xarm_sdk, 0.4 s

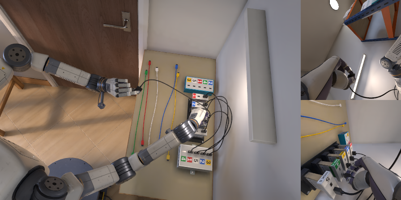R 670 -567 943, 33 -62 -71, 90 45 2, 3, tips 15 39 123, 24 57 125, 6 57 125, -10 43 56, -22 42 51. L 554 -254 1148, 51 -86 4, 54 29 -79, 0, tips 15 -40 124, 16 -59 125, 7 -45 63, -10 -43 56, -22 -42 51. Base. Camera 207 -480 2000, 37 17 -91, 50 -86 4
right.set_servo_cartesian([670.1, -566.5, 943.4, 178.3, 44.5, 115.2])
right.set_gripper_position(30)
right.move_thumb(15.3, 38.8, 123.5)
right.move_index(23.9, 57.4, 125.0)
right.move_middle(6.1, 56.9, 124.6)
right.move_ring(-10.0, 43.2, 55.7)
right.move_little(-21.7, 42.0, 51.2)
left.set_servo_cartesian([554.5, -253.9, 1147.6, -87.4, 37.9, -147.7])
left.set_gripper_position(0)
left.move_thumb(15.5, -39.9, 123.6)
left.move_index(15.7, -59.4, 124.7)
left.move_middle(6.9, -44.8, 62.9)
left.move_ring(-10.2, -43.2, 56.0)
left.move_little(-21.8, -41.8, 50.9)
base.move(0.0, 0.0, 0.0)

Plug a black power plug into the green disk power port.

right.set_servo_cartesian([671.2, -567.6, 941.2, 179.0, 44.3, 115.8])
right.set_gripper_position(0)
right.move_thumb(17.9, 62.3, 113.1)
right.move_index(21.5, 45.3, 120.3)
right.move_middle(5.3, 44.6, 118.4)
right.move_ring(-10.1, 43.5, 55.5)
right.move_little(-21.1, 41.1, 52.1)
left.set_servo_cartesian([554.2, -253.7, 1148.0, -87.5, 37.9, -147.7])
left.move_thumb(16.4, -47.9, 120.8)
left.move_index(17.0, -51.4, 122.0)
left.move_middle(6.9, -44.8, 63.0)
left.move_ring(-10.7, -42.6, 55.6)
left.move_little(-20.9, -40.9, 51.5)
base.move(0.0, -0.1, 0.0)
